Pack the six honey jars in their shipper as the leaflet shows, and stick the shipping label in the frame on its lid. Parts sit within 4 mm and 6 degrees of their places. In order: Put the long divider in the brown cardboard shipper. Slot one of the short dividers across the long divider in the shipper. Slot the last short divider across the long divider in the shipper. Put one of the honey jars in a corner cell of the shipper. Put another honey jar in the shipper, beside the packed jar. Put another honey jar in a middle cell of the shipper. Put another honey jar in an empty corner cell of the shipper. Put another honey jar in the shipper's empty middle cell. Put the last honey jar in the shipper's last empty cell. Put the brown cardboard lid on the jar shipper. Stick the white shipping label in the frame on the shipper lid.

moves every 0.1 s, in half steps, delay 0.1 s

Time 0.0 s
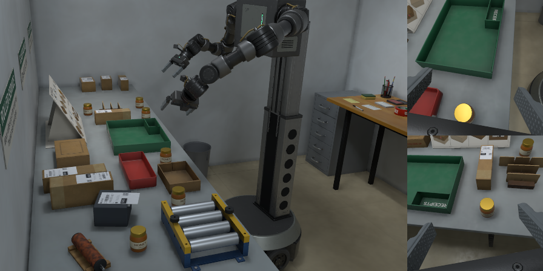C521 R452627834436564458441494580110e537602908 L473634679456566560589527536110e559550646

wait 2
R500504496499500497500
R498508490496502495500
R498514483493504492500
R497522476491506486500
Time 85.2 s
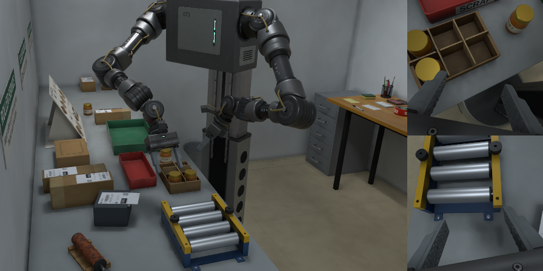C521 R477652563531578446413500451073e411586645 L503656635449585515530501596073e576597565

R485496468497514501500 L425504578501504498500e312510515
R495498488 L430502574501504498500e302488521
R497500501 L434504567e316482542
L434506567498504499500e350496566
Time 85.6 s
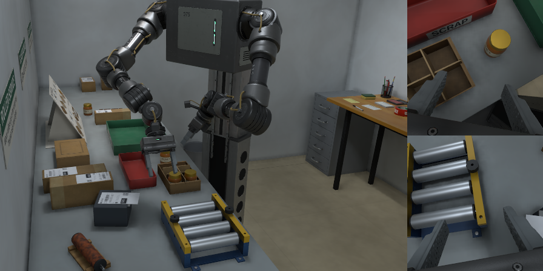C521 R474651555524577441408500462073e415585642 L486657651450585517532500595073e540602569

L434506562e393514580
L441506557
L453504548501502498500
L475504526
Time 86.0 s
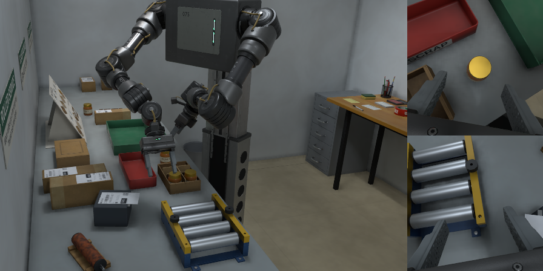C521 R474651555524577441408500462073e415585642 L472658664450585517534501594073e515603584

hold
hold
hold
hold
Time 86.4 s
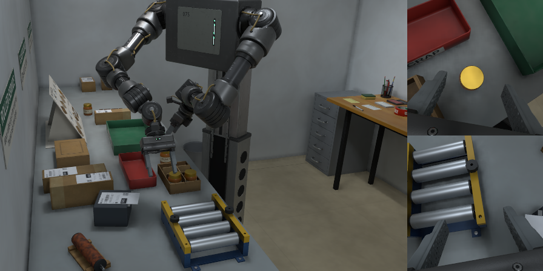C521 R474651555524577441408500462073e415585642 L469658668451585518535500594073e513604588

hold
hold
hold
L491518504500500500492
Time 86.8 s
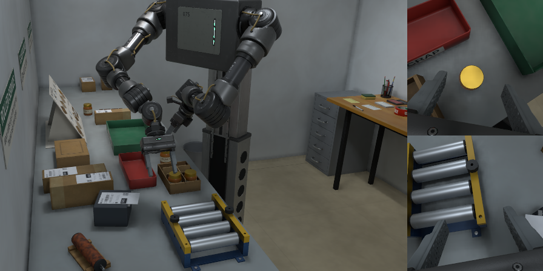C521 R474651555524577441408500462073e415585642 L469658668451585518535500594073e513604588

L482536509
L475552509
L473560509500498500500
L479560505
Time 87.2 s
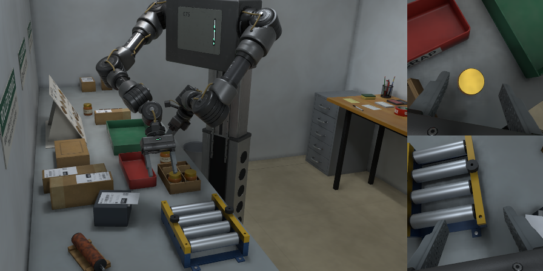C521 R474651555524577441408500462073e415585642 L466665669451585518535501594065e511602588

L491554504502500501500
L497542501
L501530498
L501518498
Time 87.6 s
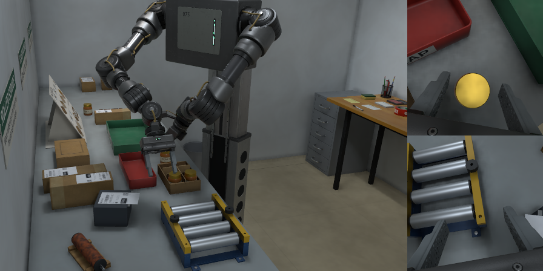C521 R474651555524577441408500462073e415585642 L463676670450585518534500594065e508602590

hold
hold
L499500502500500500471
hold
